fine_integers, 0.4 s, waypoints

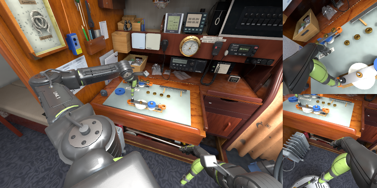R 281 141 64, -42 30 -86, 73 67 -12, 96, tips 15 -12 123, 21 106 124, 4 106 125, -13 107 122, -28 104 102. L 326 608 96, 0 0 -100, -67 -74 0, 86, tips 15 4 124, 24 -97 125, 6 -97 126, -10 -40 66, -21 -39 60. Base. Head 59 38. Camera 63 78 531, 40 67 -62, 86 -51 0
28118,14137,6432,-10882,-23692,-1401,9600,1496,-1203,12306,2111,10565,12424,395,10633,12532,-1254,10669,12163,-2814,10436,10223,32620,60846,9591,-29313,11291,13,8641,1453,423,12446,2376,-9706,12534,618,-9731,12556,-976,-4005,6585,-2103,-3892,6005,0,0,0,10372,6716

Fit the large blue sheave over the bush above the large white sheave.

28128,14125,6352,-10885,-23680,-1381,9600,1492,-1200,12307,2112,10562,12425,393,10631,12533,-1256,10666,12164,-2815,10434,10224,27179,73298,5857,-30015,9352,85,8663,1458,413,12449,2375,-9777,12527,617,-9735,12551,-982,-4020,6533,-2076,-3881,6005,10,-12,-3,10367,6714
